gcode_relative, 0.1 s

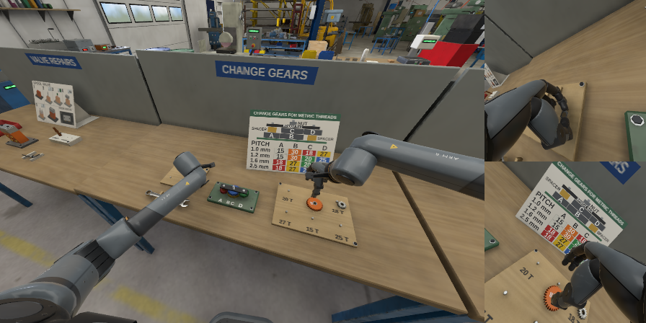R 545 -201 138, 1 0 -100, 100 0 1, 60, tips 17 8 124, 27 85 124, 6 84 125, -13 40 66. L 621 295 21, -1 1 -100, -87 -50 0, 3, tips 17 -32 107, 25 -59 109, 6 -44 67, -13 -40 59. Base. Head 7 42. Camera 133 10 602, 74 9 -67, 12 -99 0

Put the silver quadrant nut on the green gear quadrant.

T1 G91 G1 X0.0 Y0.0 Z0.0 A0.0 B0.0 C0.0 S59.8
T2 G91 G1 X-0.8 Y-1.2 Z14.8 A0.0 B-0.3 C0.7 S0.0
T2 M100 (middle) 0.0 0.0 -0.9
